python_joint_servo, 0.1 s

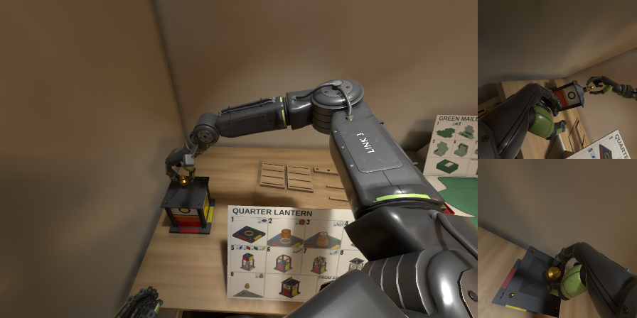R joints 103 32 -114 91 98 -35 5, 540 -56 232, 0 0 -100, 60 80 0, 33, tips 15 23 124, 23 70 125, 7 70 126, -10 41 66, -22 39 59. L joints -49 11 -4 125 118 -21 -12, 272 100 151, 42 -90 8, -88 -39 26, 26, tips 15 -27 124, 21 -67 125, 4 -67 126, -12 -68 122, -27 -70 109. Torso joints 462. Base. Camera 96 -37 678, 67 -34 -66, -45 -89 0
right.servo_j([1.791, 0.551, -1.996, 1.596, 1.703, -0.617, 0.087])
right.gripper.move(0.033)
right.move_thumb(0.015, 0.023, 0.124)
right.move_index(0.023, 0.070, 0.125)
right.move_middle(0.007, 0.070, 0.126)
right.move_ring(-0.010, 0.041, 0.066)
right.move_little(-0.022, 0.039, 0.059)
left.servo_j([-0.849, 0.196, -0.071, 2.188, 2.054, -0.367, -0.201])
left.gripper.move(0.026)
left.move_thumb(0.015, -0.027, 0.124)
left.move_index(0.021, -0.067, 0.125)
left.move_middle(0.004, -0.067, 0.126)
left.move_ring(-0.012, -0.068, 0.122)
left.move_little(-0.027, -0.070, 0.109)
torso.move(0.462)
base.move(0.000, 0.000, 0.000)

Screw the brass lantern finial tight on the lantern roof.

right.servo_j([1.619, 0.568, -1.742, 1.471, 1.870, -0.819, -0.419])
right.move_thumb(0.015, 0.022, 0.124)
right.move_ring(-0.010, 0.041, 0.065)
right.move_little(-0.021, 0.039, 0.059)
left.servo_j([-0.852, 0.204, -0.073, 2.199, 2.050, -0.357, -0.192])
left.gripper.move(0.025)
left.move_index(0.021, -0.067, 0.126)
left.move_ring(-0.012, -0.067, 0.122)
torso.move(0.459)
